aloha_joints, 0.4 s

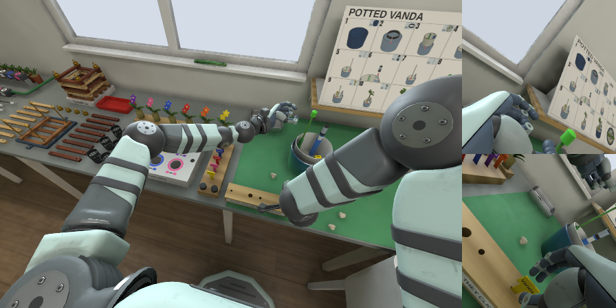R joints 132 -11 33 131 42 31 36, 428 -85 880, 7 -4 -100, 100 -1 7, 24, tips 13 22 104, 20 57 105, 5 59 105, -8 34 55. L joints 88 20 64 74 -26 12 5, 663 -74 1045, 15 -99 0, -99 -15 -1, 21, tips 14 -16 90, 14 -62 92, 5 -37 63, -8 -34 56. Torso joints 718. Base. Head 15 51. Camera 128 20 1445, 60 16 -78, 25 -97 0
[1.544, 0.346, 1.111, 1.298, -0.446, 0.201, 0.090, 0.26, 0.014, -0.016, 0.090, 0.014, -0.062, 0.092, 0.005, -0.037, 0.063, -0.008, -0.034, 0.056, 2.312, -0.191, 0.578, 2.293, 0.733, 0.545, 0.633, 0.29, 0.013, 0.022, 0.104, 0.020, 0.057, 0.105, 0.005, 0.059, 0.105, -0.008, 0.034, 0.055, 0.718, 0.000, 0.000, 0.000, 0.255, 0.895]

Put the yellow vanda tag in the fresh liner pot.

[1.544, 0.346, 1.111, 1.299, -0.447, 0.202, 0.089, 0.26, 0.014, -0.015, 0.090, 0.014, -0.062, 0.091, 0.005, -0.037, 0.063, -0.008, -0.034, 0.055, 2.252, -0.174, 0.588, 2.279, 0.781, 0.581, 0.634, 0.22, 0.013, 0.022, 0.104, 0.020, 0.056, 0.105, 0.006, 0.058, 0.105, -0.009, 0.034, 0.055, 0.719, 0.000, 0.000, 0.000, 0.254, 0.895]
